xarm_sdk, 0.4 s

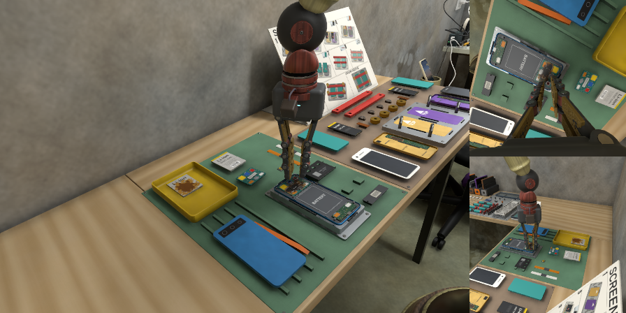R 584 130 55, 2 2 -100, 100 2 2, 16. Camera 479 691 437, 34 -78 -52, -93 -35 -9
arm.set_servo_cartesian([584.0, 129.9, 54.8, 179.1, -1.1, 91.1])
arm.set_gripper_position(100)

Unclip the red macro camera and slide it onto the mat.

arm.set_servo_cartesian([579.7, 121.0, 51.5, 179.7, -2.1, 65.3])
